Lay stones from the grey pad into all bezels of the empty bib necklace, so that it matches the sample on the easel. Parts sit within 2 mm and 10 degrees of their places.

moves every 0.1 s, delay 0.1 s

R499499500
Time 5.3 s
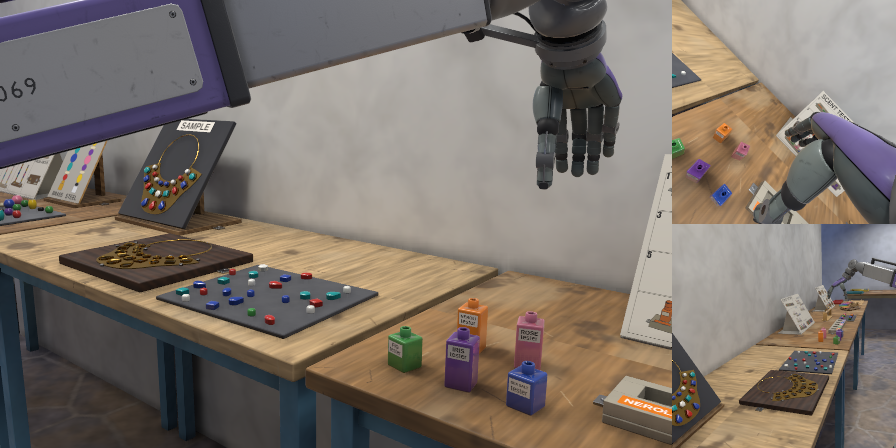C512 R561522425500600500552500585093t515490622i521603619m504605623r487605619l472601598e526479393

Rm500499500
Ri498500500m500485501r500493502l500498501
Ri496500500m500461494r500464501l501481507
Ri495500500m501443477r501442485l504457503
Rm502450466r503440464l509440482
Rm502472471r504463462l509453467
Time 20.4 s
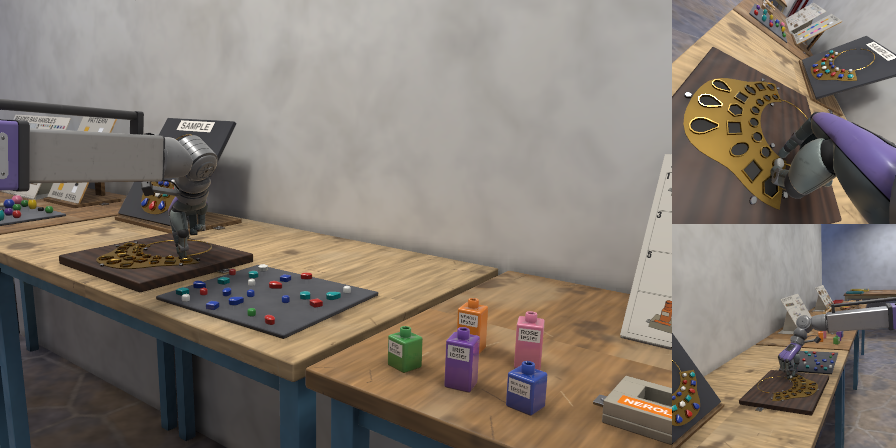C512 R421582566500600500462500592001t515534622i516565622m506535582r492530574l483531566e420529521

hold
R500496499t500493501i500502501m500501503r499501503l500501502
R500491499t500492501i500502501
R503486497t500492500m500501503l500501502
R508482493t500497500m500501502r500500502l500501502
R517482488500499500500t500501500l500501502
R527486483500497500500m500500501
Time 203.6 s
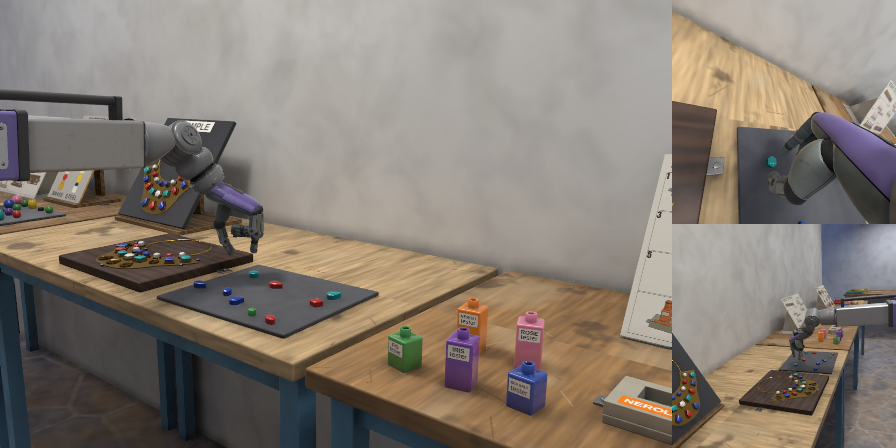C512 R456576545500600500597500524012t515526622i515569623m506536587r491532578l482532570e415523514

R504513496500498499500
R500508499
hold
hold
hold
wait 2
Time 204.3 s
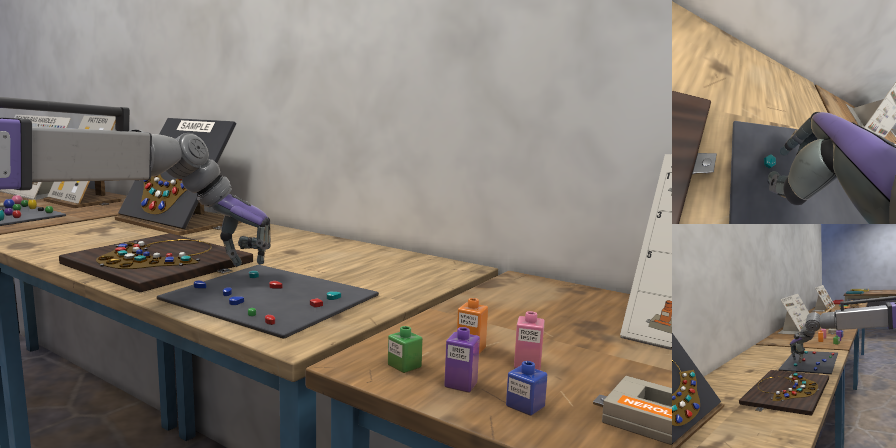C512 R459580543500600499596500527012t515526622i515569623m506536587r491532578l482532570e418528512

hold
R502504501
R503509503501501500500
R503511503
R502510502500501500500
R501508501
R500506500
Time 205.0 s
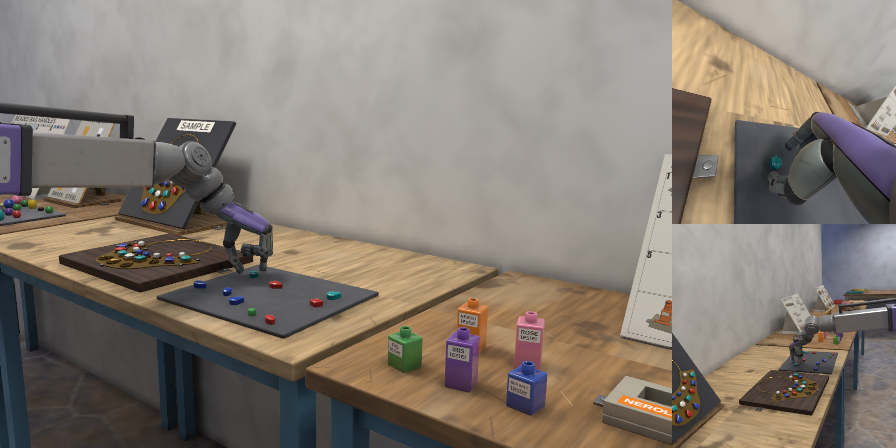C512 R460584545500600500597500526012t515526622i515569623m506536587r491532578l482532570e419531514

R500503499
hold
hold
Rt500503500i500498500
Rt499504500i500497500
Ri500496500
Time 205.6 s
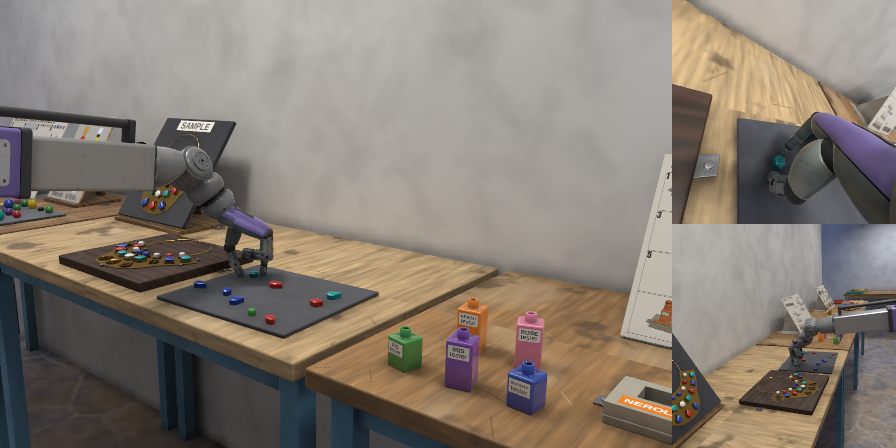C512 R460586545500600500597500526011t515526622i515569623m506536587r491532578l482532570e419533514

Rt500504500i501496499
Rt500504500i501495499
Rt500504500i500498500
Rt500505500i499502501
Rt500505500i500502501
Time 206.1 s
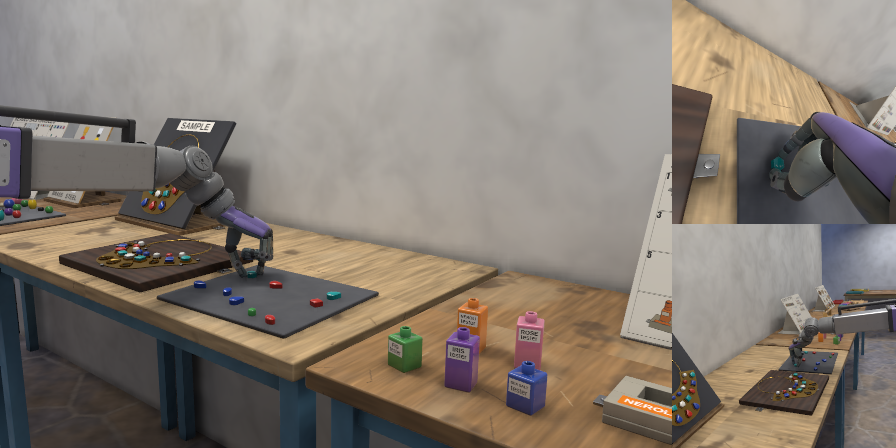C512 R460586545500600500597500526004t515530622i516563622m506536587r491532578l482532570e419533514

Rt500505500i500498500
Rt500505500i501496500
Rt500505499i501495499
Rt500504499i500498500m500499499r500499499
Rm500499497r500499497l501500499
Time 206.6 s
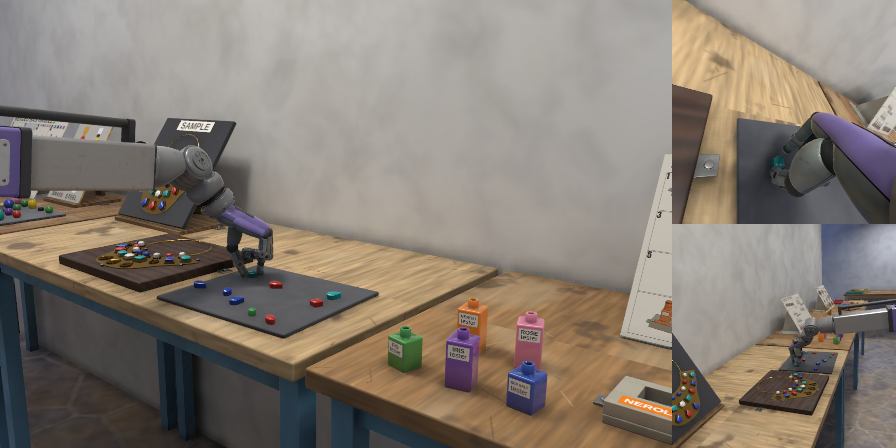C512 R460586545500600500597500526001t515533623i516563622m506536587r491532578l482532570e419532514

Rm500499496r500499496l501500498
Rm500499497l501500498
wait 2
R500500499
R500499499
R500493499
R500486500
R497479501
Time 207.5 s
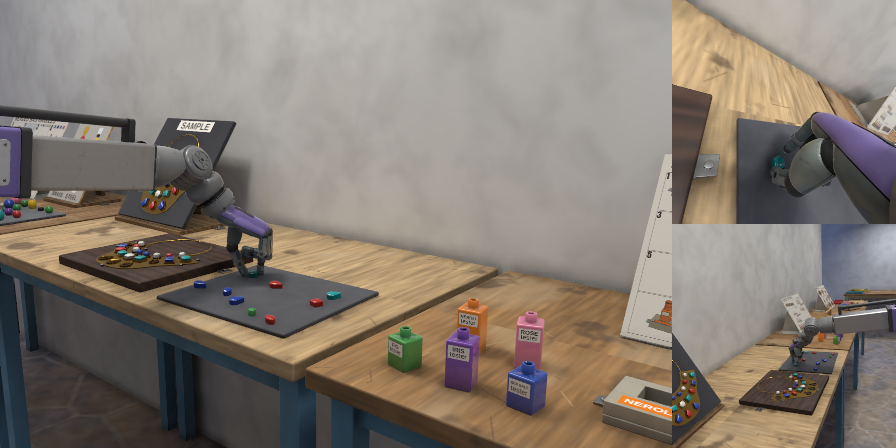C512 R460585545500600500597500526000t515534623i516564622m507535583r492531575l482532567e419532514

R492475504
R480476511500502500500
R469482519500504500500
R458489526500506500500
R452494530500508500500
